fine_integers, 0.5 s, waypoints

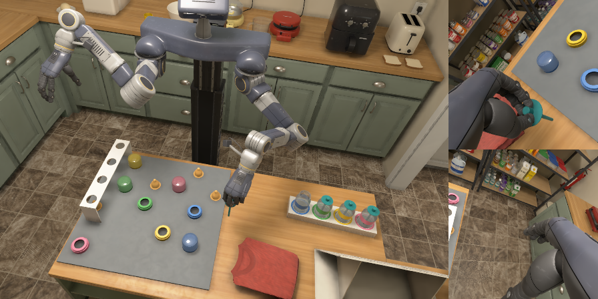R 400 -415 405, 0 0 -100, 91 -42 0, 96, tips 15 -12 123, 21 106 124, 4 106 125, -13 107 122, -28 104 102. L 556 223 159, 0 0 -100, -93 38 0, 5, tips 16 -35 124, 24 -57 125, 6 -54 125, -9 -40 61, -21 -39 55. Base. Camera 1206 244 1113, -68 -7 -73, -17 98 7
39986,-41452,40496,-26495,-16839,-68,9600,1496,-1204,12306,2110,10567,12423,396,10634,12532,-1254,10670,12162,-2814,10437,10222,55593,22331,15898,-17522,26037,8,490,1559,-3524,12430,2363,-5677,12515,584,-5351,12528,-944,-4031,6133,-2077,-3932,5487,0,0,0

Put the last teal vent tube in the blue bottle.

39972,-41372,40496,-26503,-16844,-71,9600,1492,-1200,12307,2112,10562,12425,393,10631,12533,-1256,10666,12164,-2815,10434,10224,50409,35518,20640,-16555,26729,64,0,1660,-5091,11825,2192,-4822,12205,584,-4700,12177,-1002,-4076,5757,-2091,-4036,5185,-3,-5,0
